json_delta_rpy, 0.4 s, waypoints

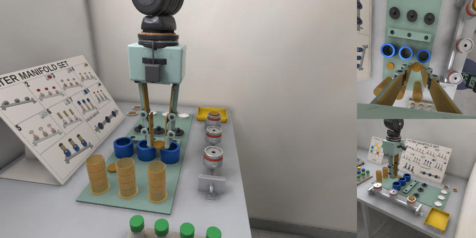R 702 -207 103, 2 0 -100, -100 -1 -2, 35. Camera 581 267 389, 13 -90 -43, -99 -15 2

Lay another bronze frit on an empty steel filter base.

{"arm": {"position": {"x": -101.6, "y": -68.5, "z": 29.3}, "rotation": {"roll": -0.2, "pitch": 1.1, "yaw": 0.0}, "grip": 0.18}}
